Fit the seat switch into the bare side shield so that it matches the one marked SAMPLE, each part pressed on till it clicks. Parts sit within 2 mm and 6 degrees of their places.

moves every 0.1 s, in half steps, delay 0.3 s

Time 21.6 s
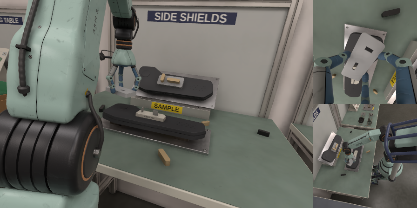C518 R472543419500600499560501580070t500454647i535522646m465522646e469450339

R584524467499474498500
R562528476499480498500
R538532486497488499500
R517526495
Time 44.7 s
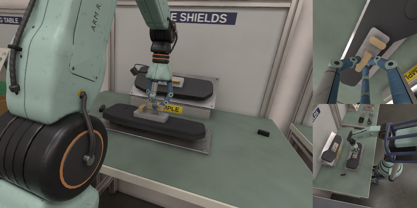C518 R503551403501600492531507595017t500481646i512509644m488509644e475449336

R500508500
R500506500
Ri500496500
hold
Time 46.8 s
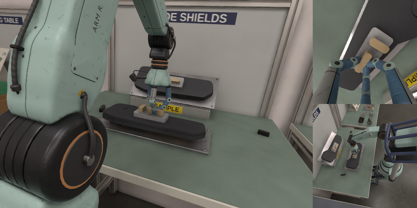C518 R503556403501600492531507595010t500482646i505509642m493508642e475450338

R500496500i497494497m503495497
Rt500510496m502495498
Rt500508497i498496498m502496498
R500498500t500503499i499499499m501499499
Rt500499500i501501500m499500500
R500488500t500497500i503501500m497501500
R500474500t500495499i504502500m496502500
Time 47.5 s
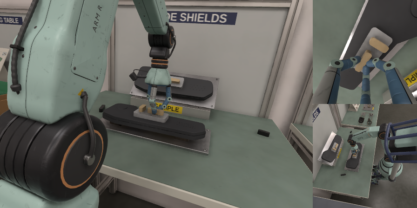C518 R503555403501600492531507595011t500481647i506509643m492509643e475450337

R499454496t500483499i519508502m482508502
R497438490t500482500i523510503m478510503
R490432476i520508503m481508503
R486430461i512504501m489504501
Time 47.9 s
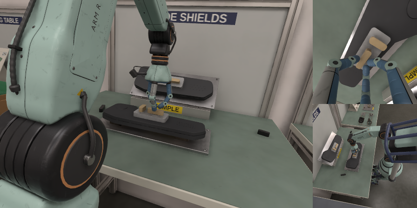C518 R503551403501600492531507595020t500476646i510511643m489510643e475449336

R481434452t500499500
R480442450i503501500m497501500
R484458461
R490472476
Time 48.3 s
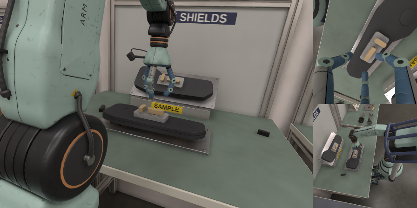C518 R501536397501600493531506595061t500460647i533520646m468519646e471446326

R496488489
hold
R500500500
hold
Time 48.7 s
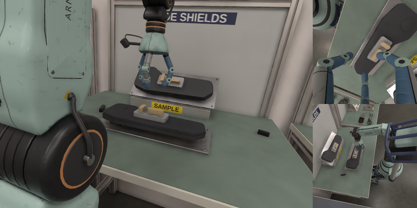C518 R498528389501600493531506595063t500460646i534520646m466520646e467444315

hold
hold
hold
hold
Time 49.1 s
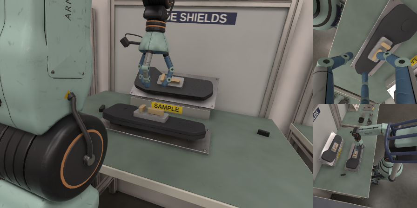C518 R498528389501600492531507595064t500460646i534520646m466520646e467444315

hold
hold
hold
hold
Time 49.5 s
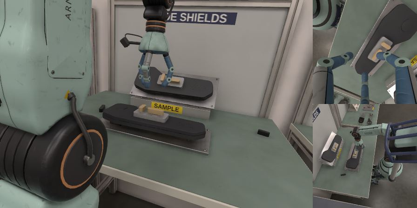C518 R498528389501600492531507595064t500460646i534520646m466520646e467444315

hold
hold
hold
hold
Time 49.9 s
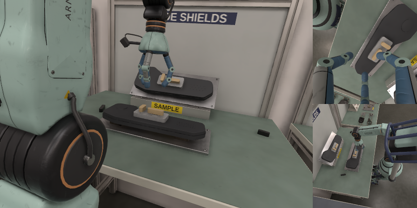C518 R498528389501600492531507595064t500460646i534520646m466520646e467444315

done
